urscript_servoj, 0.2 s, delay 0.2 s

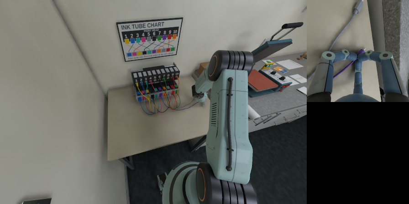R joints 25 49 101 82 -24 17, 503 -360 859, 23 -58 -79, -67 -68 31, 5, tips 0 -11 132, 8 4 131, -9 6 132. Torso joints 310. Base. Head -14 52. Camera 43 191 1556, 60 -15 -78, -25 -97 0
servoj([0.4331, 0.8482, 1.7659, 1.4284, -0.4140, 0.3044])
rq_move(246)
set_thumb([0.000, -0.011, 0.132])
set_index([0.008, 0.004, 0.131])
set_middle([-0.009, 0.006, 0.132])
set_torso([0.310])
set_base([0.000, 0.000, 0.0000])
set_head([-0.2509, 0.8992])

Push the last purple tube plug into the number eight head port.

servoj([0.4350, 0.8151, 1.7759, 1.4790, -0.4106, 0.2477])
rq_move(255)
set_thumb([0.000, -0.007, 0.129])
set_index([0.005, 0.003, 0.131])
set_middle([-0.004, 0.001, 0.128])
set_base([0.000, 0.000, 0.0001])
